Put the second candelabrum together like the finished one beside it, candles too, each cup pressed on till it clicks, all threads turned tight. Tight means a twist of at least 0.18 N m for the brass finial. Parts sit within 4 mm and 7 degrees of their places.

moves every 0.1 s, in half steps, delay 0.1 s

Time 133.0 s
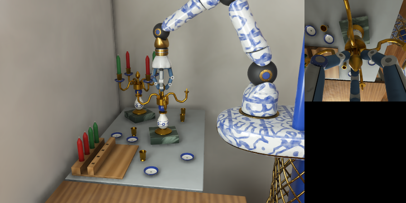C518 R510587565500600500581500441024t500481646i517510647m481510647e575488532

Rt500499500i499499499m502500499
Rt500503498i493496497m509495497
Rt500508495i486492493m516492493
R501500502500508500500t500512494i483490490m519490491
R501498502500546500500m518491491
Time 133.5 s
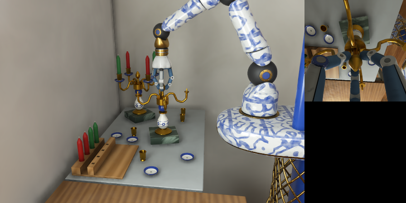C518 R510587565500600500579500439021t500482645i516509646m482510646e575488532

R501498502500588500500i484491491
R499498503499610498500i483492491e490502483
R499498503499616498500m516489491
R498498501499616498500
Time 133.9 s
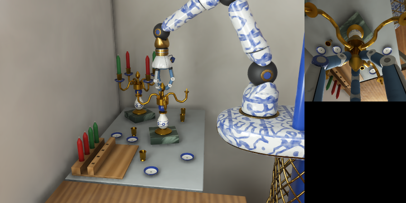C518 R510587565500600499521499402021t500483645i517508646m483511646e574488529

R499498503500618500500
R499498503502618499500
R498498504501616497500e489506477
R498498504499616498500t500510496i481493491
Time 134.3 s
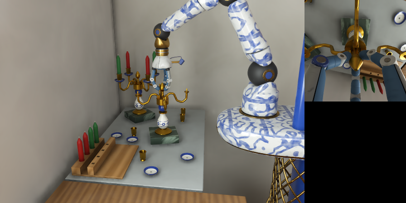C518 R510587565501600500442500419021t500483645i517508646m483511646e572489526

R498498504500618500500
R498498504500618500500i480494491m514488492
R498500504500618500500e485510474
R499500505500618500500i479495490m513488492
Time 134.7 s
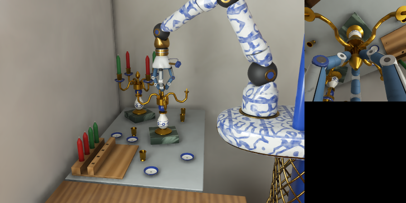C518 R510587565500600499401500489021t500482646i517507647m484510646e570491522

R499500505502616499500
R499500505499616498500
R499500505499618498500e477516469
R500500507500618500500
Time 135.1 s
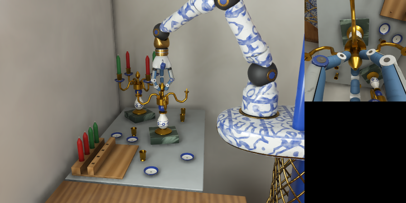C518 R510587565501600499425501566021t500482646i517507647m483509646e566493516

R500500507502618499500
R501500506502616499500e474524464
R501500506502616499500
R501500506500616500500i481497491
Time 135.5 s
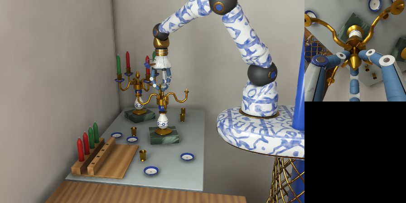C518 R510587565500600500499500600021t500481646i516507646m482508646e562497509

R501500506500618500500e470534464
R501500506499616498500
R502500503501616497500i484495492m516492492
R502500503501616497500t501513494i485494492m517492491e471540466
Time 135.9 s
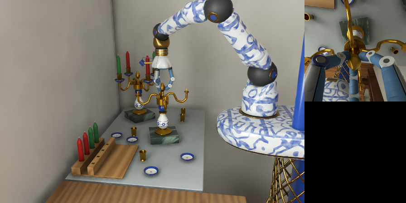C518 R510587565500600499573500568021t500481646i513509646m481507646e556504502

R502500503502618499500
R500500504500616500500
R500500504500608500500i486493492m519492491e471544475
R499500503499570498500
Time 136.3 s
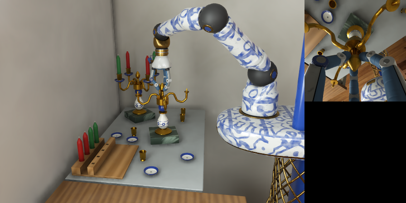C518 R510587565500600500600500493021t500482646i513510646m480508647e551512496

Ri487491492
R499500503500506500500
hold
hold
